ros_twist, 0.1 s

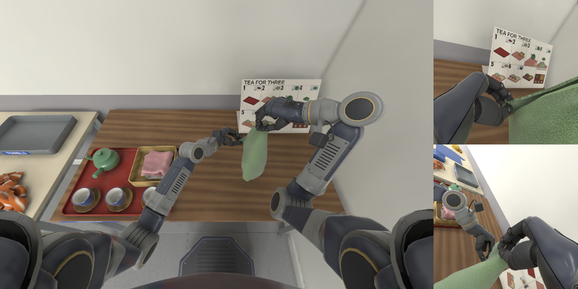R 445 -143 381, 19 25 -95, 58 75 32, 0, tips 17 45 122, 24 52 124, 5 56 124, -10 43 56, -22 42 51. L 517 -100 207, 1 -84 -54, -100 0 0, 0, tips 16 -44 122, 24 -56 125, 6 -53 124, -10 -43 56, -22 -42 51. Base. Head 0 54. Camera 107 -1 765, 58 0 -82, 0 -100 0

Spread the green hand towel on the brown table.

right_twist: {linear: {x: -0.023, y: 0.007, z: -0.004}, angular: {x: 0.00, y: 0.00, z: 0.11}}
right_gripper: {position: 0.000}
right_thumb: {thumb_x: 0.000, thumb_y: 0.000, thumb_z: 0.000}
right_index: {index_x: 0.000, index_y: 0.000, index_z: 0.000}
right_middle: {middle_x: 0.000, middle_y: 0.000, middle_z: 0.000}
right_ring: {ring_x: 0.000, ring_y: 0.000, ring_z: 0.000}
right_little: {little_x: 0.000, little_y: 0.000, little_z: 0.000}
left_twist: {linear: {x: -0.034, y: 0.047, z: 0.001}, angular: {x: 0.09, y: 0.00, z: 0.01}}
left_gripper: {position: 0.000}
left_thumb: {thumb_x: 0.000, thumb_y: 0.000, thumb_z: 0.000}
left_index: {index_x: 0.000, index_y: 0.000, index_z: 0.000}
left_middle: {middle_x: 0.000, middle_y: 0.000, middle_z: 0.000}
left_ring: {ring_x: 0.000, ring_y: 0.000, ring_z: 0.000}
left_little: {little_x: 0.000, little_y: 0.000, little_z: 0.000}
cmd_vel: {linear: {x: 0.000, y: 0.000}, angular: {z: 0.00}}
head: {pan: 0.00, tilt: 0.00}
